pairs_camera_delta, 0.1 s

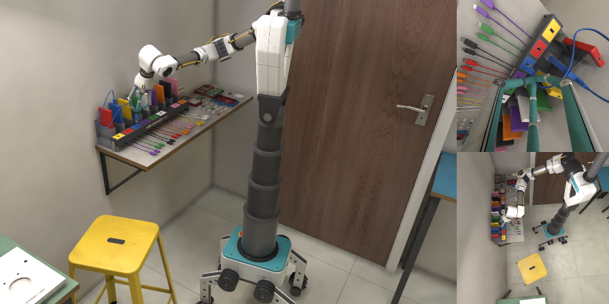R -410 -192 1756, -35 65 68, -82 -56 12, 0, tips 0 -1 199, 5 4 201, -5 4 201. Base. Camera 1737, 4 -85 -52

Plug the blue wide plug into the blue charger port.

position x=+10 y=+1 z=-2 rotation rx=+0.2 ry=-10.2 rz=-15.0 grip=+39 thumb thumb_x=+0 thumb_y=+21 thumb_z=-10 index index_x=-29 index_y=-18 index_z=-17 middle middle_x=+31 middle_y=-19 middle_z=-17 | base forward=+0 left=+0 turn_left=+0.0
